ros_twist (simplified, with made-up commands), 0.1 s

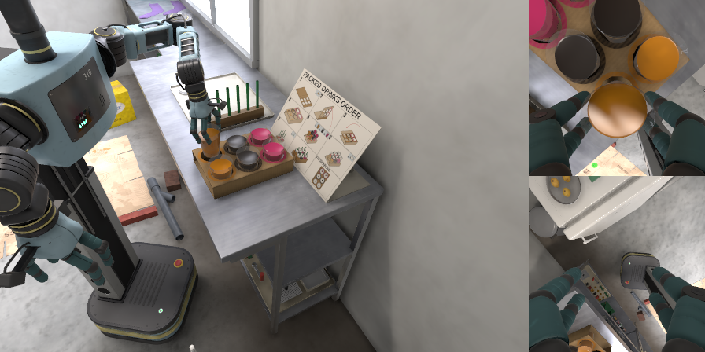R 308 -413 1188, 0 0 -100, -100 -9 0, 84, tips 18 -50 132, 19 50 131, -19 50 131, -19 -50 131. L 370 188 1045, 14 -2 -99, -17 -98 0, 61, tips 19 39 131, 19 -38 131, -19 -39 131, -19 40 131. Base. Camera 673 -648 1698, -9 71 -70, 99 14 1

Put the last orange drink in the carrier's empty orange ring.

right_twist: {linear: {x: 0.000, y: 0.000, z: 0.000}, angular: {x: 0.00, y: 0.00, z: 0.00}}
right_gripper: {position: 0.084}
right_thumb: {thumb_x: 0.000, thumb_y: 0.000, thumb_z: 0.000}
right_index: {index_x: 0.000, index_y: 0.000, index_z: 0.000}
right_middle: {middle_x: 0.000, middle_y: 0.000, middle_z: 0.000}
right_ring: {ring_x: 0.000, ring_y: 0.000, ring_z: 0.000}
left_twist: {linear: {x: -0.003, y: 0.000, z: -0.125}, angular: {x: 0.00, y: 0.00, z: 0.00}}
left_gripper: {position: 0.046}
left_thumb: {thumb_x: 0.000, thumb_y: 0.000, thumb_z: 0.000}
left_index: {index_x: 0.000, index_y: 0.000, index_z: 0.000}
left_middle: {middle_x: 0.000, middle_y: 0.000, middle_z: 0.000}
left_ring: {ring_x: 0.000, ring_y: 0.000, ring_z: 0.000}
cmd_vel: {linear: {x: 0.000, y: 0.000}, angular: {z: 0.00}}
